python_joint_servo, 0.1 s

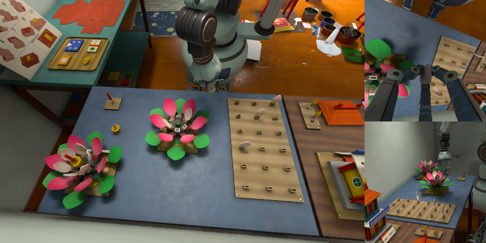R joints 18 8 136 20 43 -111, 257 -37 180, -15 25 -96, 25 95 21, 1, tips 0 -11 147, 5 4 146, -6 4 146. Torso joints 280. Base. Camera 687 -99 652, -50 -5 -86, -7 100 -1
arm.servo_j([0.314, 0.137, 2.376, 0.343, 0.757, -1.933])
arm.gripper.move(0.001)
arm.move_thumb(0.000, -0.011, 0.147)
arm.move_index(0.005, 0.004, 0.146)
arm.move_middle(-0.006, 0.004, 0.146)
torso.move(0.280)
base.move(0.000, 0.000, 0.000)

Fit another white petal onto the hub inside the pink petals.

arm.servo_j([0.394, 0.141, 2.368, 0.418, 0.765, -1.910])
arm.gripper.move(0.000)
arm.move_thumb(0.000, -0.002, 0.142)
arm.move_index(-0.005, -0.003, 0.139)
arm.move_middle(0.004, -0.002, 0.140)
